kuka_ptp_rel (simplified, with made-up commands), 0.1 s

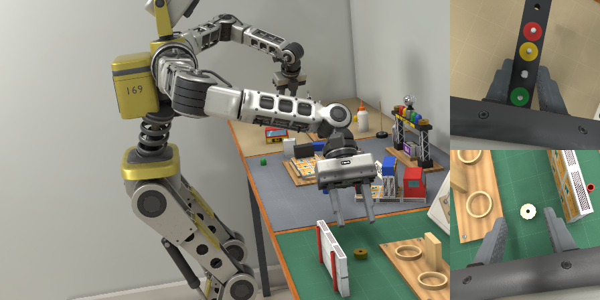R joints 79 86 -97 82 -129 75 100, 352 -692 68, -4 -63 -78, -100 5 0, 47. L joints 103 52 -121 99 -103 94 147, 432 384 78, -9 51 -86, 98 19 0, 31. Torso joints 377. Base. Camera 73 -1685 542, 5 96 -29, 99 -9 -14

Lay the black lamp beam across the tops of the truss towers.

L: PTP_REL {A1 1.17, A2 -1.10, A3 1.49, A4 2.42, A5 1.96, A6 2.16, A7 1.41}
L: GRIP(28.3)
